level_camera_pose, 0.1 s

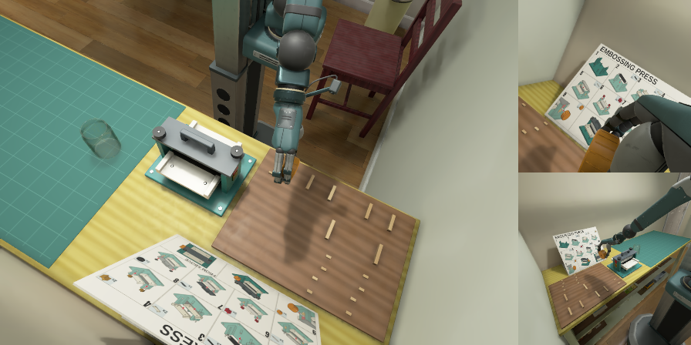R 117 556 302, 16 95 -27, -33 -21 -92, 57, tips 15 12 124, 21 83 125, 4 83 125. Base. Camera 790, 8 89 45, 100 -9 0
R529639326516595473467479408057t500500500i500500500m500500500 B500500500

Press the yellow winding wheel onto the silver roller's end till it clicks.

R529639324522591465458476413042t503530494i500480497m500489498
